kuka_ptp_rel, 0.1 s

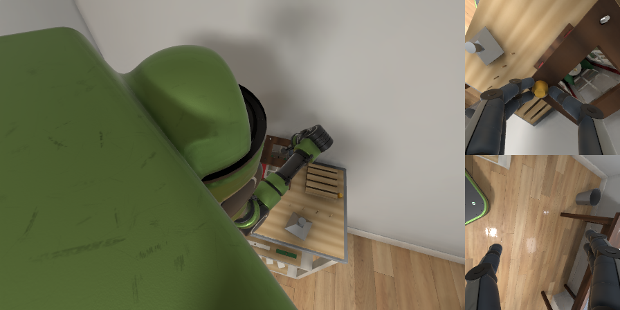R joints 21 -21 111 0 -105 0, 340 -317 110, 40 -15 -90, 85 -31 43, 126, tips 0 -75 146, 12 74 147, -12 74 147. L joints 22 11 94 -34 -88 -119, 506 448 212, 0 -4 -100, 6 100 -4, 22, tips 0 18 145, 12 -21 147, -12 -20 146. Torso joints 842. Base. Head 68 55. Camera 60 68 998, 22 54 -82, 93 -38 0

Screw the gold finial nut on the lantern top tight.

L: PTP_REL {A1 -0.03, A2 2.08, A3 -3.27, A4 -0.38, A5 -6.60, A6 9.96}
L: GRIP(21.3)
